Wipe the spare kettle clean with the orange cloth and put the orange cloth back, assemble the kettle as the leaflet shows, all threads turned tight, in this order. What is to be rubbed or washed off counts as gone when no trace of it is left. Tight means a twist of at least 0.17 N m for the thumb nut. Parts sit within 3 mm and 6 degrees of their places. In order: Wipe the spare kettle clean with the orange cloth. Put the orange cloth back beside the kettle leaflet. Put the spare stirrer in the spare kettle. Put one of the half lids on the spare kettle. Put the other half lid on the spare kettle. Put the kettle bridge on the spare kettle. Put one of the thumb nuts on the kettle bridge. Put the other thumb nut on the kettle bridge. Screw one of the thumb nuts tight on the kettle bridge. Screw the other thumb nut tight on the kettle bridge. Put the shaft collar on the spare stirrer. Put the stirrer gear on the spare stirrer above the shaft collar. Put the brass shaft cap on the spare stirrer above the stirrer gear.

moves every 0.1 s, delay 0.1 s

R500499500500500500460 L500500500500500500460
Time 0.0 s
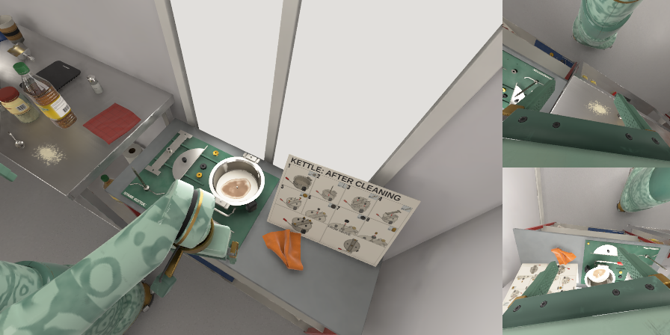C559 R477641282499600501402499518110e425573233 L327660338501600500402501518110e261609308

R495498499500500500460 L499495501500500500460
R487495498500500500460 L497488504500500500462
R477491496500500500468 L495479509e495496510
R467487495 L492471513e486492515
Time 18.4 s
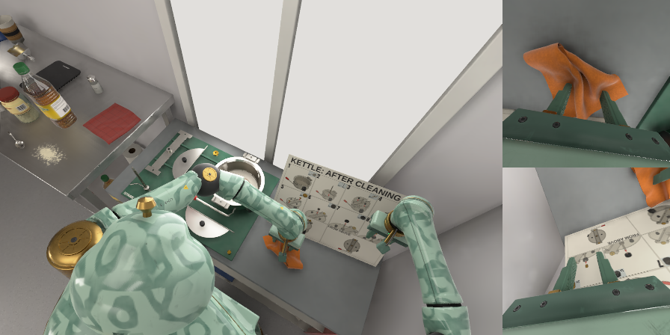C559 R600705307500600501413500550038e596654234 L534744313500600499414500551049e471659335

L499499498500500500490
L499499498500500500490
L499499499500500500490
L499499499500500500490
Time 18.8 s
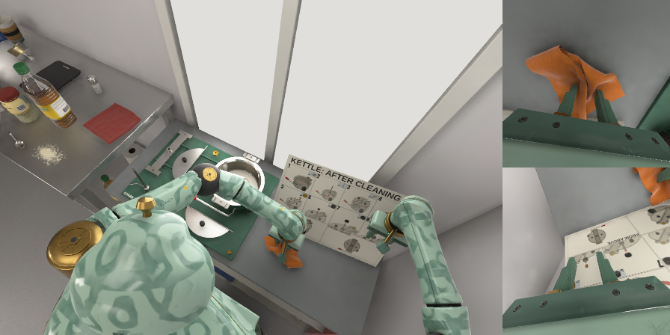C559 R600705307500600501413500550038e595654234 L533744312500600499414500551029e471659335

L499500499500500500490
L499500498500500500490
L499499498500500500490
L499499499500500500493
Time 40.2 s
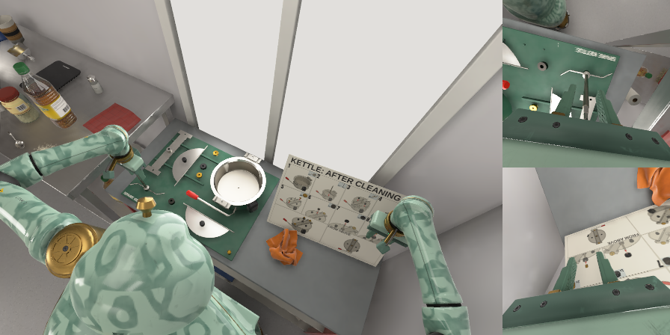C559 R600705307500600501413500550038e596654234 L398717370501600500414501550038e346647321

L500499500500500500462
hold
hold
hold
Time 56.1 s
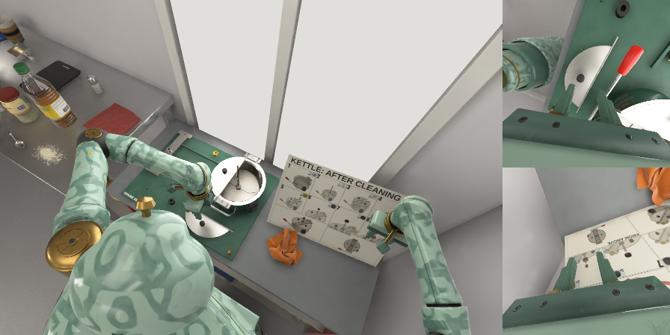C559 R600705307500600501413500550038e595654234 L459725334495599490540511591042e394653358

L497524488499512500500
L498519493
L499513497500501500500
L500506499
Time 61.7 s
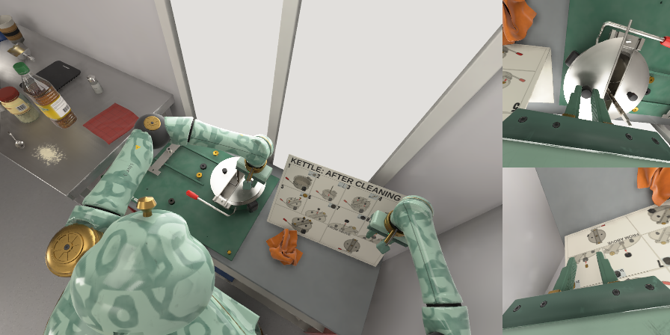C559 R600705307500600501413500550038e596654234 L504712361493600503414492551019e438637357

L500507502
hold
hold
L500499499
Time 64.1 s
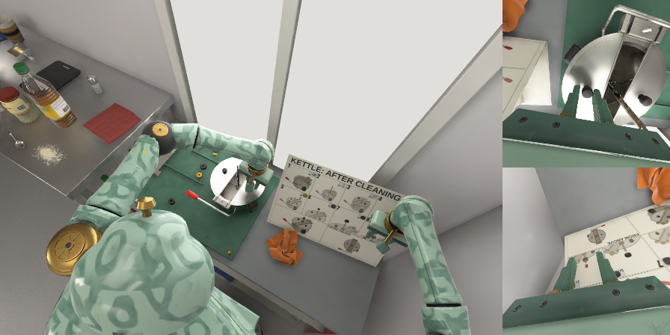C559 R600705307500600501413500550038e596654234 L506719362492600504414491551030e441642357

L498486499
L493486494
L486488488500502500514
L477489489500504500500
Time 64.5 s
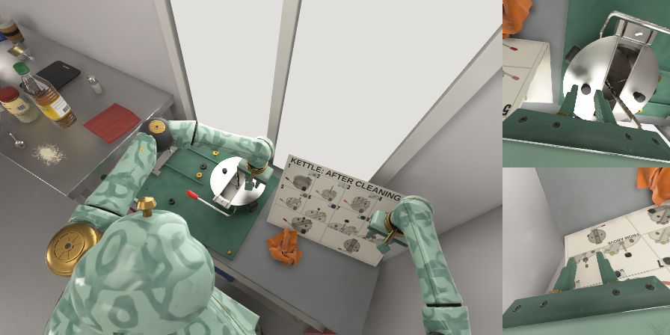C559 R600705307500600501413500550038e596654234 L504714360493600504415492552043e437637358

L469491494499506500500
L464495504498510500500
L462500512498515500500
L464503516498517500500
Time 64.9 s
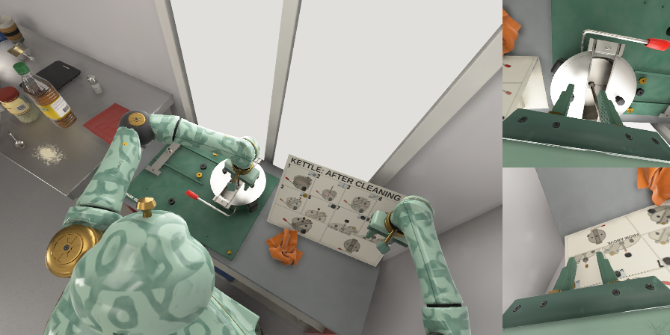C559 R600705307500600501413500550038e596654234 L490711360494600504422493562044e421636361

L467505518498517501500
L469505520499518501500
L470506521499518500500
L470507521499518500500
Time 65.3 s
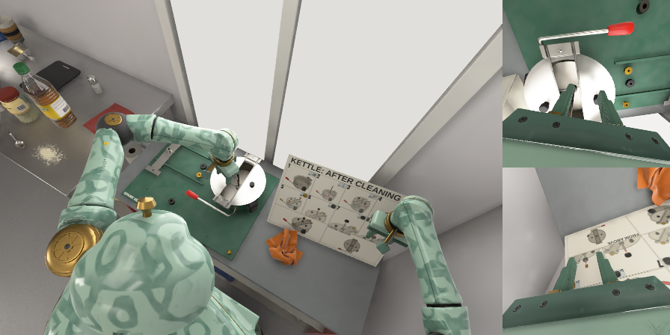C559 R600705307500600501413500550038e596654234 L476713369495600503442495581044e407640361

L471507521499518500500
L471507522499518500500
L471508521499517500500
L471508521499517500500
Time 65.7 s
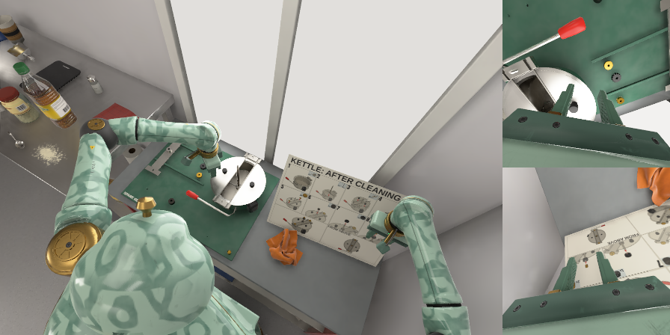C559 R600705307500600501413500550038e596654234 L463717379496600502466497594044e395645359

L471508522499518500500
L472507522499518499500
L472508521499518499500
L471509521500518500500
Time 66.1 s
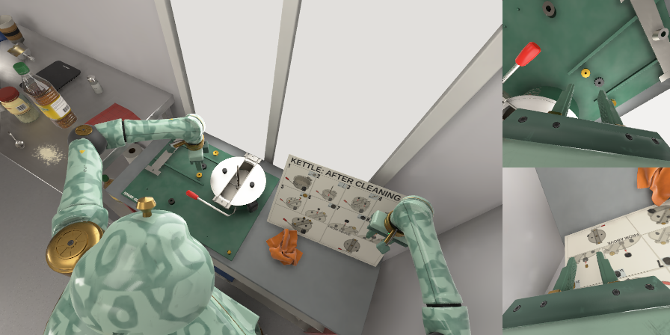C559 R600705307500600501413500550038e596654234 L449721390498600500497499600044e388649356

L471509522500518500500
L472508521500518499500
L471508521500518499500
L470509521500518499500
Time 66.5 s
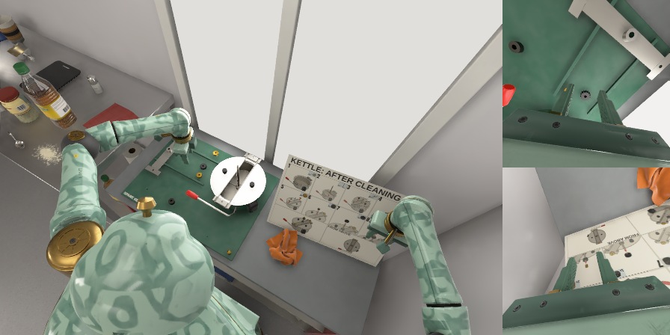C559 R600705307500600501413500550038e596654234 L438725398499600500521500598044e383652354

L469509522500518499500
L467510524500516500500
L466511524500512500500
L471510520500508500500
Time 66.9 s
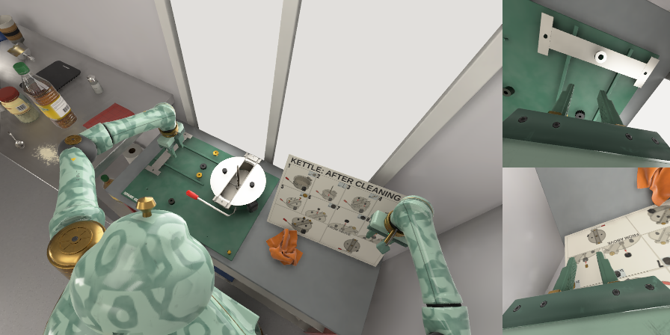C559 R600705307500600501413500550038e596654234 L424729409500600499545501590044e382655353

L477507515501505500500
L486505510501502500500
L493505505
L497503502
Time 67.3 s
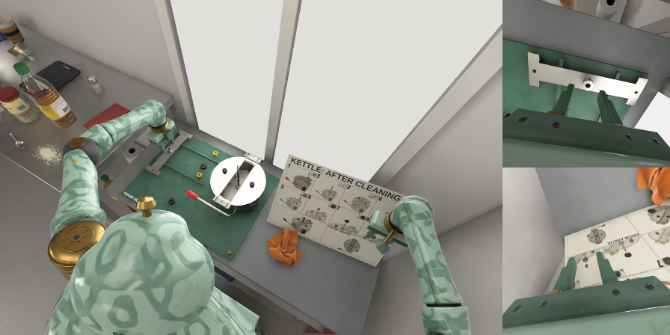C559 R600705307500600501413500550038e596654234 L415733415500600499550500587044e383657354

hold
hold
hold
hold
L501505500
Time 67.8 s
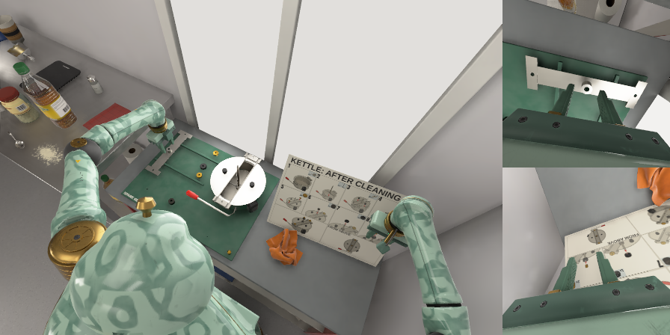C559 R600705307500600501413500550038e596654234 L415733415500600500550500587044e383657353

L502511500
L502511500
L500507500
L500505500
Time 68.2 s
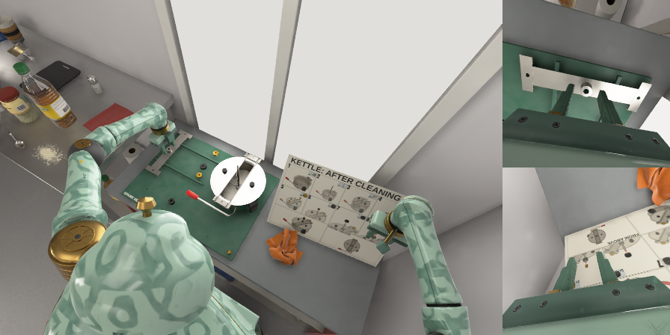C559 R600705307500600501413500550038e596654234 L416738416500600499550500587044e385659354

L500503500
hold
hold
L500499499500500500460
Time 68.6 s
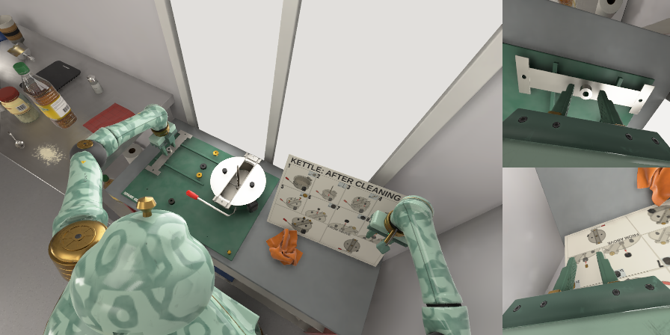C559 R600705307500600501413500550038e596654234 L416739416500600499550500587044e385660354

L500500499500500500460
L500500500500500500461
hold
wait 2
L500494499e499494501
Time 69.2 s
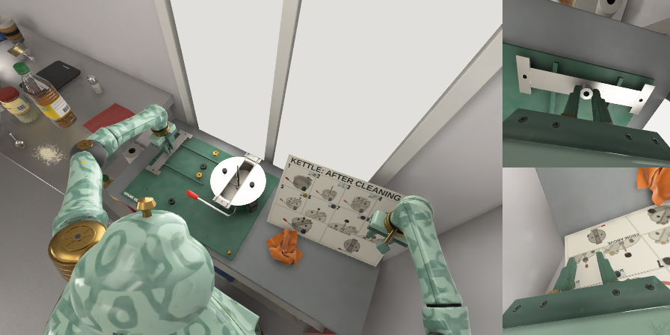C559 R600705307500600501413500550038e596654234 L416739416500600499550500587021e385660354

L503489498
L509485494
L517482489
L525478485
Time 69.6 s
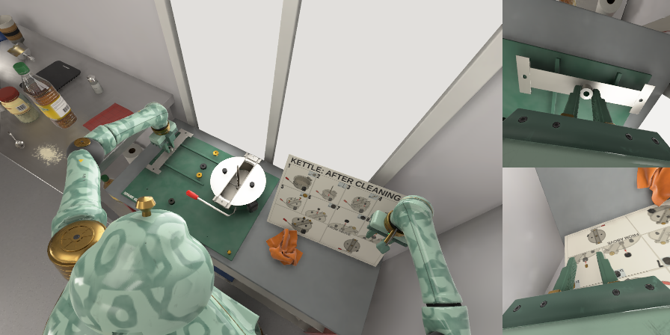C559 R600705307500600501413500550038e595654234 L420733413500600500550500587021e383656354

L531474482
L535471479
L537469478
L537469478
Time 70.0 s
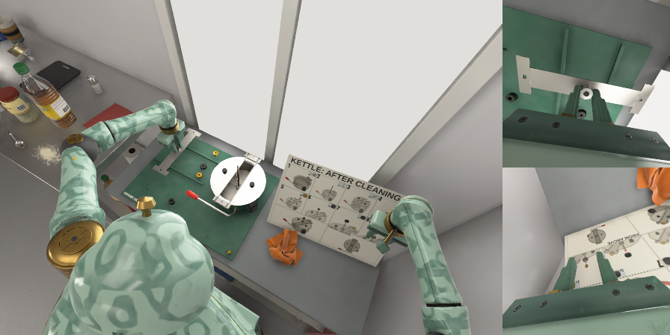C559 R600705307500600501413500550038e595654234 L434721404500600500550500587021e383651354

L538469478e511484506
L538468478
L538467478
L537467478
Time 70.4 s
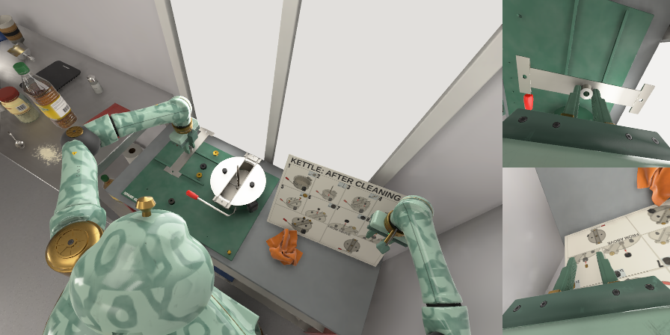C559 R600705307500600501413500550038e595654234 L449709396500600500550500587021e389645357

L537468478500501499500
L538468478
L538468478
L538469478
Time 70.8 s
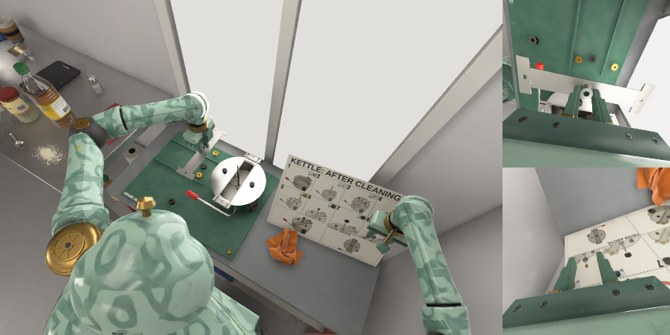C559 R600705307500600501413500550038e595654234 L465696386500600500550500586021e398638359

L539472477
L541476476
L541482476
L538491478e533488499
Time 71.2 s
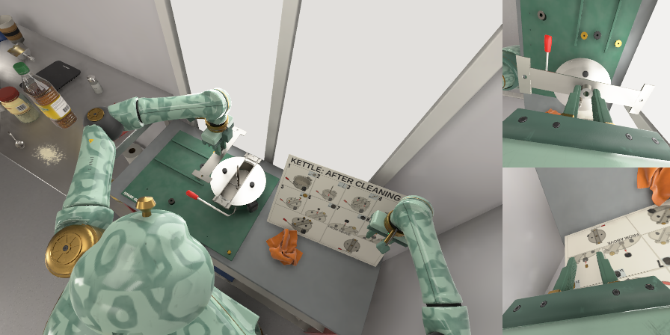C559 R600705307500600501413500550038e595654234 L482685376500600500551500586021e413630360

L532499481
L523505486
L514508491
L506508495
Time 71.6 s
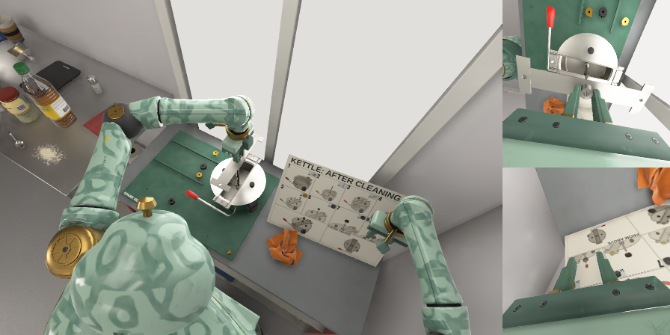C559 R600706307500600501413500550038e595654234 L495685368500600500551500586021e423630360

L502506498500501500500
L500503499
hold
hold
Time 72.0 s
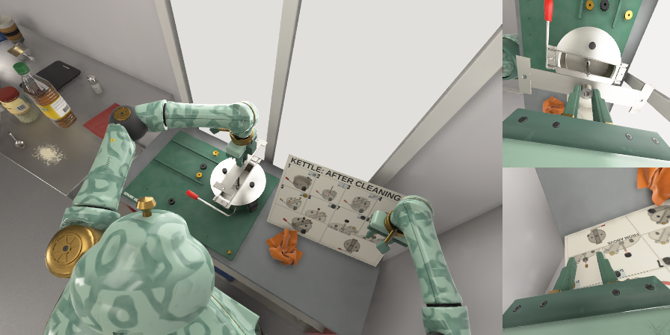C559 R600705307500600501413500550038e595654234 L496688368500600500551500586021e423631360

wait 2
L495504502
L491509504
L490511504
L492510503
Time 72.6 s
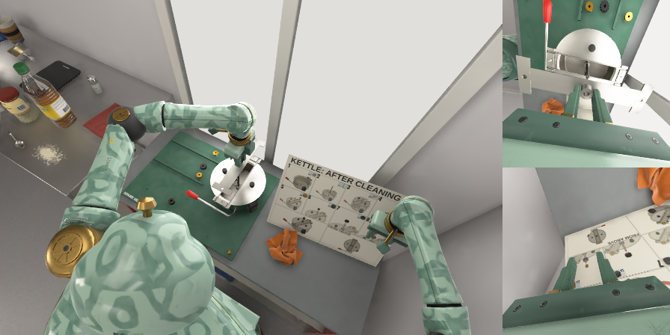C559 R600705307500600501413500550038e596654234 L494691369500600500551500586021e421633360

L496509501
L499508499
L500510499
L500512500
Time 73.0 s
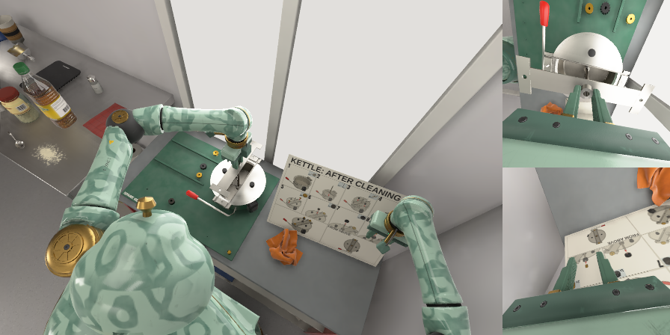C559 R600705307500600501413500550038e596654234 L492696369500600500551500586021e420636361

L500514500
L500512499
L499506499
hold
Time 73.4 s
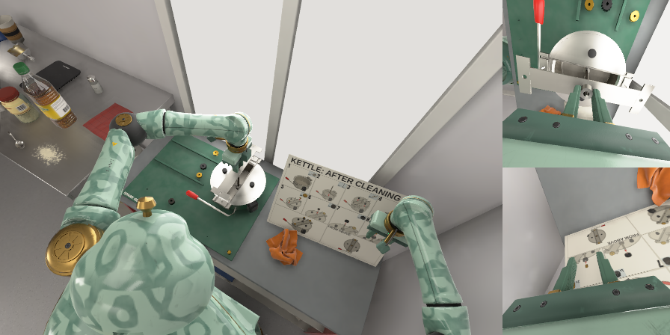C559 R600706307500600501413500550038e596654234 L492702369500600500551500586021e420639361

hold
L500499499
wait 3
L500507500
L500517500
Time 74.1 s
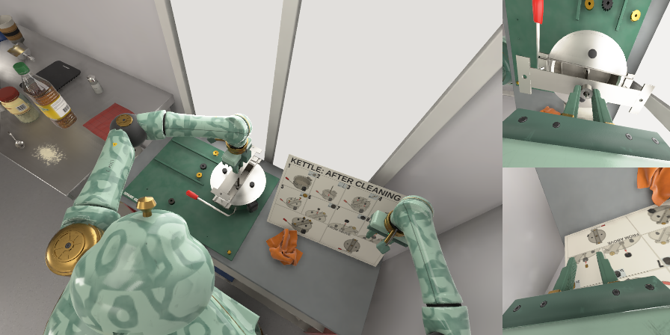C559 R600705307500600501413500550038e595654234 L492702370500600500551500586021e420640361

L500522500
L500523499
L500518499
L500511499
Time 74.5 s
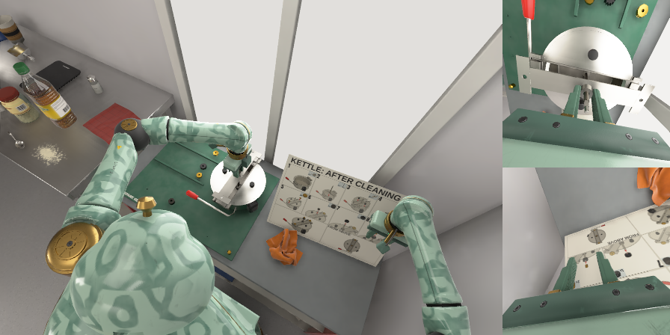C559 R600705307500600501413500550038e595654234 L493713370500600500551500586021e421646361

L500507499
L499505500
L499504500
hold
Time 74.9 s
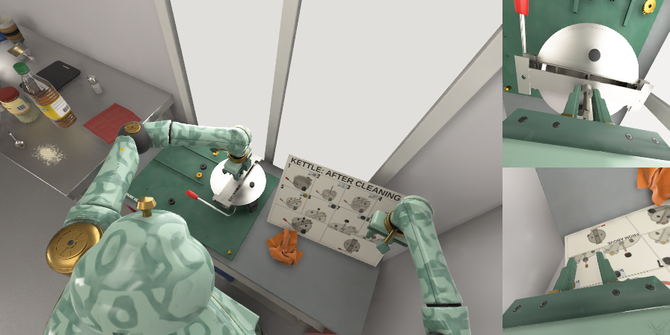C559 R600705307500600501413500550038e596654234 L493716369500600499551501586022e421648361

hold
hold
hold
L500503500
L500505500
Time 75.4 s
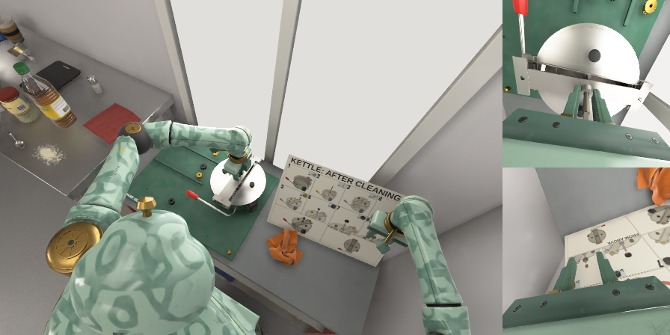C559 R600705307500600501413500550038e595654234 L493716370500600499551501586022e422648361

L500505500
L500507500501500500514
hold
hold
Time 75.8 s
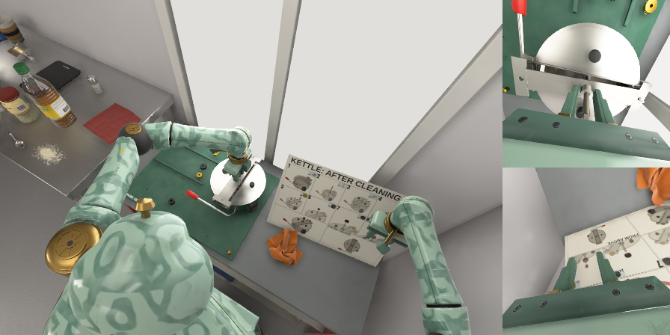C559 R600706307500600501413500550038e595654234 L493718369499600499551501586036e422649361

L500502500
L500500500
L500493500
L499485500500500499500
L494480503500499499500
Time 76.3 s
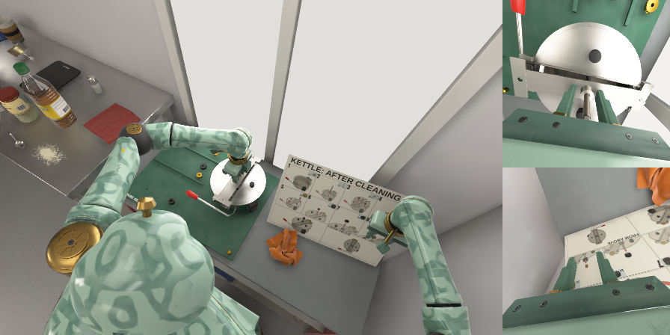C559 R600706307500600501413500550038e596654234 L493716370500600499551501586036e421647361

L487481506500496500508
L478485510500488500500
L470489513500479500500
L465492513500472500500
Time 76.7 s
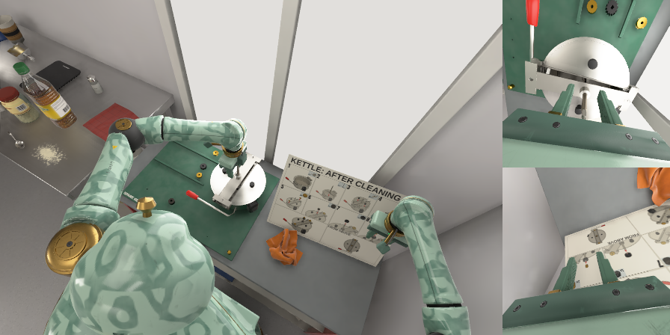C559 R600706307500600501413500550038e596654234 L485709373500600500539500592044e412643361

L463497512500468500500
L464502511500466500500
L464508509499466501500
L465513509499466500500e474498494
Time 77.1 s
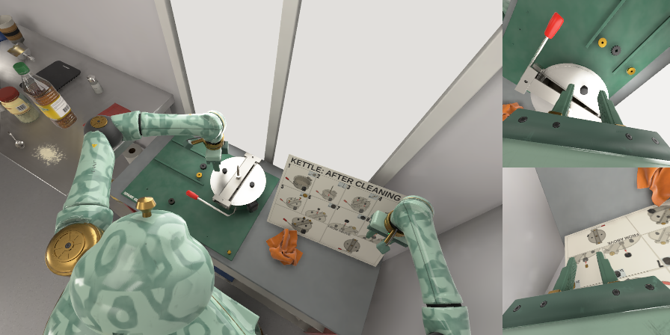C559 R600705307500600501413500550038e595654234 L469708379501600500491500600044e398641360

L467518509500466500500
L471523507500466501500
L476529506500466501500
L482532505500468500500
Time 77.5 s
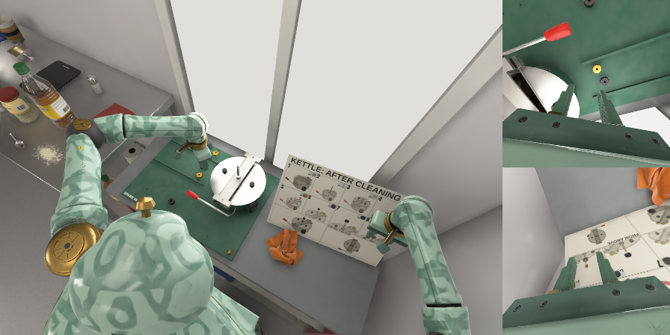C559 R600705307500600501413500550038e595654234 L456718383500600499442500581044e390643357

L487533503500472500500
L492532502500479500500
L496529501500487500500
L498521500500494500500
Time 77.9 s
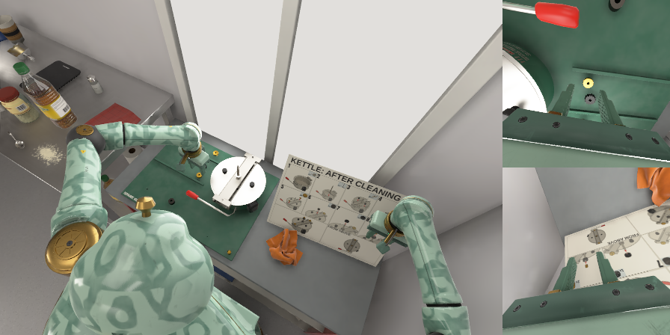C559 R600705307500600501413500550038e595654234 L451732384500600499415500553044e390649357

L499513500
L500506499
hold
hold
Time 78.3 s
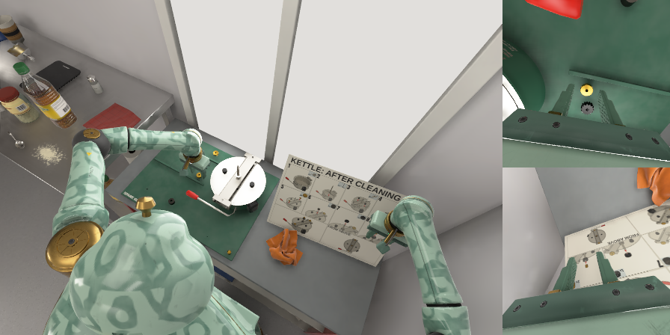C559 R600705307500600501413500550038e595654234 L451738384500600499414501551044e391651357

hold
hold
L500506501501500500500
L500512503
L500511502
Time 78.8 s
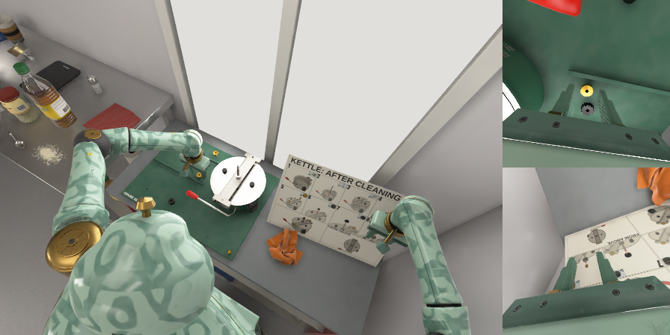C559 R600705307500600501413500550038e595654234 L451740385500600500414500551044e392652357

L499508500
L499506500
L500504500
hold
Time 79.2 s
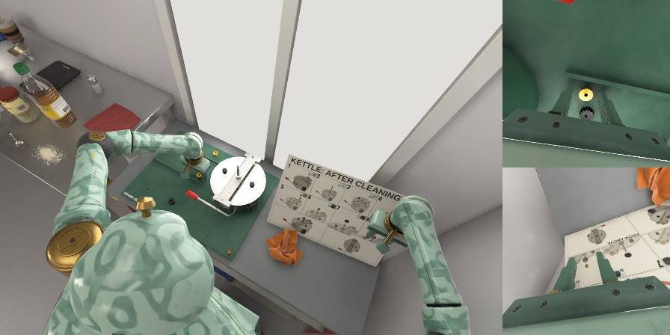C559 R600705307500600501413500550038e595654234 L451743385500600500414500551044e393654357

hold
L500500499501500499460
L500500499501500499460
L500500499500500500460
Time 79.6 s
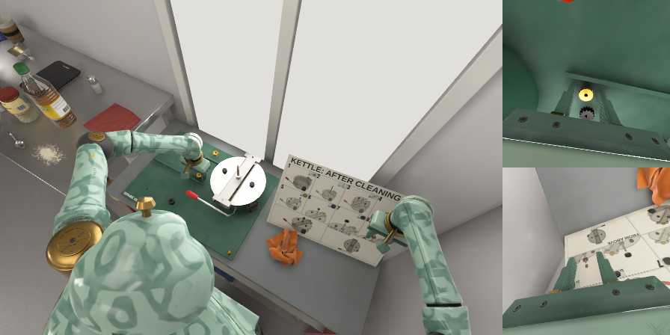C559 R600705307500600501413500550038e595654234 L451743385501600501414501551024e392654357

hold
hold
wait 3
L500493500
L500484499
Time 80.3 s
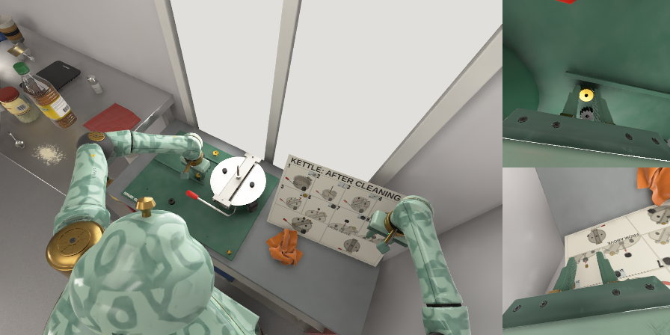C559 R600706307500600501413500550038e595654234 L451742385500600500414500551023e392653357

L501474497
L504466494
L509460488e498478501
L514458481
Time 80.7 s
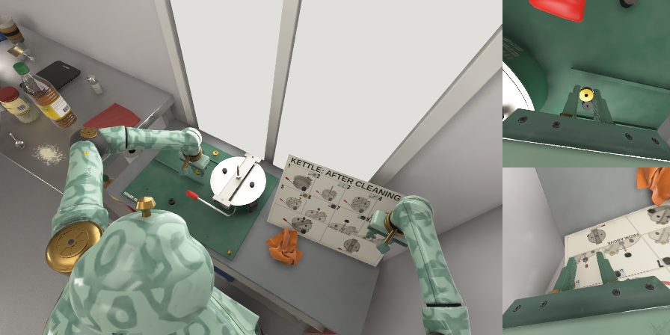C559 R600705307500600501413500550038e595654234 L452730383501600501414500551023e389646357

L519461474
L523465469
L525469466
L527473464499500500500
